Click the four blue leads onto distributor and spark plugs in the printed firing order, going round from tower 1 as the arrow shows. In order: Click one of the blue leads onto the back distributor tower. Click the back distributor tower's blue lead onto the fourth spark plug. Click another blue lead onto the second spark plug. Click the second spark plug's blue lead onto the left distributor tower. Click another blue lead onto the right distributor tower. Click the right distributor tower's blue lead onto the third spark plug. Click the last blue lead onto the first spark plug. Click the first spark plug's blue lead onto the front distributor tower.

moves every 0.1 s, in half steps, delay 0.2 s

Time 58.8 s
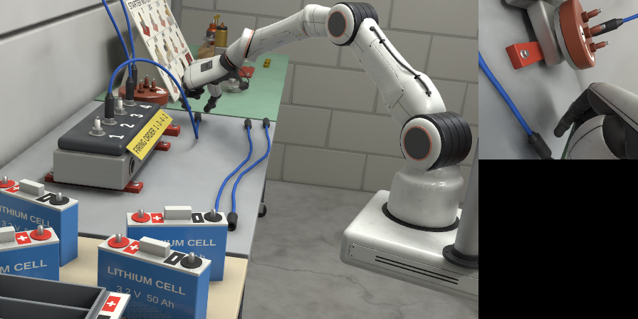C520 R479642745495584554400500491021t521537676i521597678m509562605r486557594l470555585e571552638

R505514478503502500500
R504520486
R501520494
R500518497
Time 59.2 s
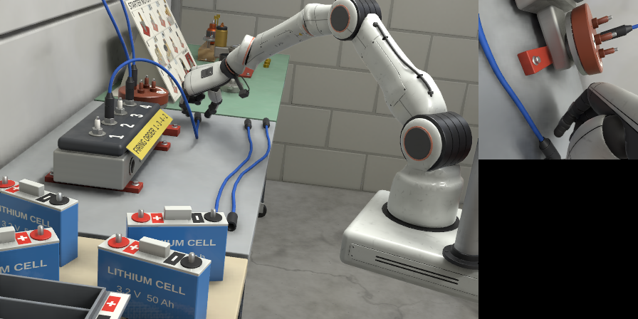C520 R480645741496583556400500492021t521537676i521597678m509562605r486557594l470555585e572549635

R502512499
hold
hold
Rt501503500i500496500
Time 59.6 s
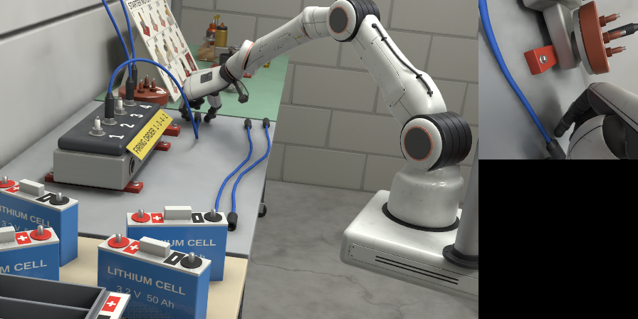C520 R480648741496583556400500492021t520537676i521597678m509562605r486557594l470555585e571550635

R500504500t501504500i500495500
R501506502
R501508502t501504501i501494500
Ri501494500
Rt501504500i501494500
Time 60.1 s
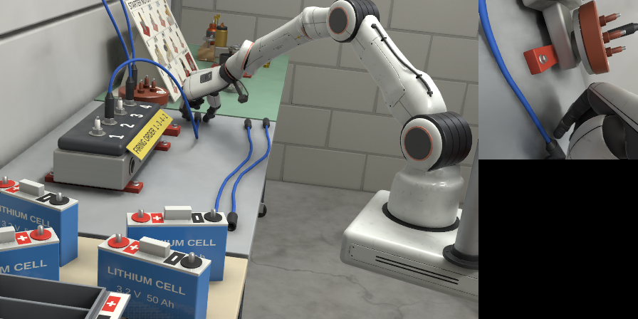C520 R479648741495583556400500492017t520540676i521593678m509562605r486557594l470555585e571550636

R503508500t501506500i501493500
Rt501507499i501492499
R504508499i501492499
Rt501505500i501491499
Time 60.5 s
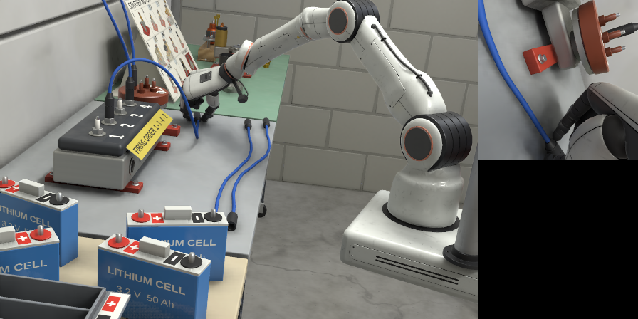C520 R479648741495583556400499492010t521544677i522589679m509562605r486557594l470555585e571550636

Rt501504499i501492498
Rt502517495i503479493m500500497r500500497l500501497
Rt504531488i506467486m500499495r500500496l501501496
Rt504536485i507463483r500500496
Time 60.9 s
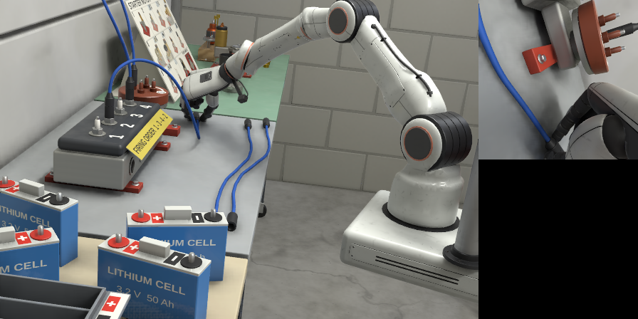C520 R479648741495583556400499492006t521547677i522586679m509562605r486557594l470555585e571550636

Rt504536485i507462483m500500495r500500496l501501496
R502496499500500500500m500500495r500500496
R503480498499500498500t504535486r500501496l501501497
R503458498498500497500t504533487i506464484m500500496r500501496l500501497
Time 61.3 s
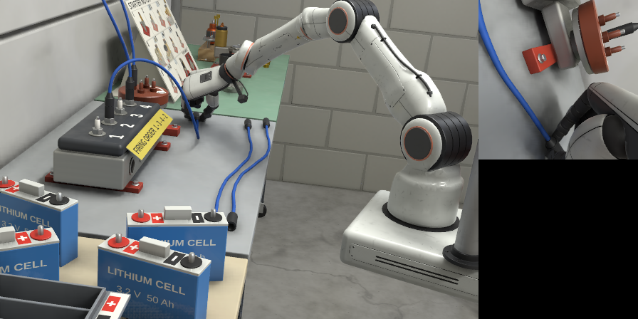C520 R479648741495582556400499492004t521549676i523585679m509562599r486557588l470557579e571550636

R499426496492506503500t503527490i504470488m500500496r500501496l500501497
R494406492485514510500t503526491m500500496r500501496l500501497
R491406492478518515500t502520494i504477492m500500496r499501496l500501497
R490424490475520517500t502520494i504478492m500500496l500501497
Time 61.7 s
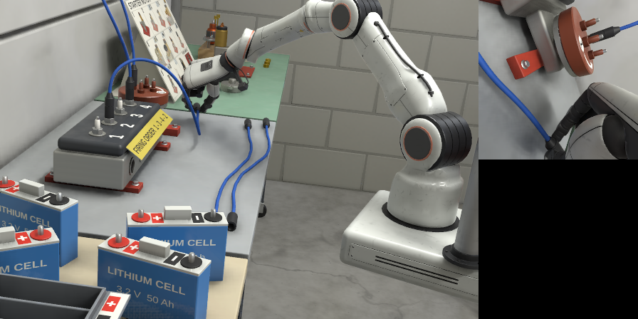C520 R479637741495585553400497495004t521548676i522585679m509562594r486558583l470558575e572548634

R488438492474522518500m500501497r499502498
R488446492474520518500t502517495i503481494m500502498l500501499
R490454490475520520500t502521493i503478492r500502499
R493458491475520520500t502518495i503482494r500502499
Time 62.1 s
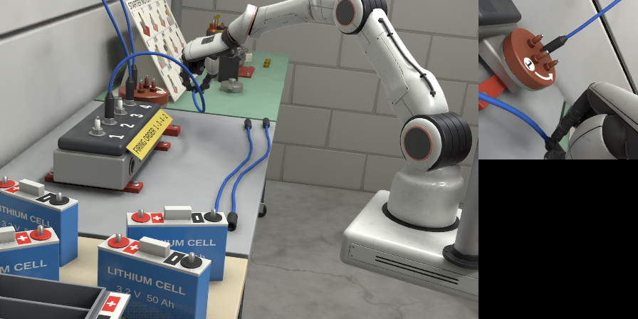C520 R476622738491592537402485512005t521547677i523585679m510563590r486559580l469559572e574545632

R491460492476520522500t502520494i503480493
R492464493476520522500t503523492i504476491
R492470493475518520500t502518495i503481494
R493472495473518521500t502520494i503480493
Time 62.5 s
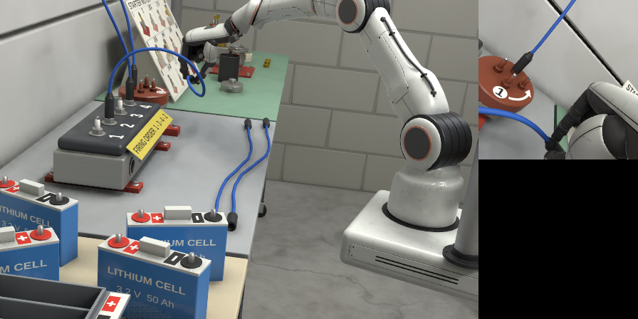C520 R473614736481596522408475530006t521547677i522585679m510564589r486561579l469560572e576544632

R493476495473518521500t502519494
R493476495475520520500t502518495i503482494
R495474494474520518500
R495476494474518518500t503520494i504480493
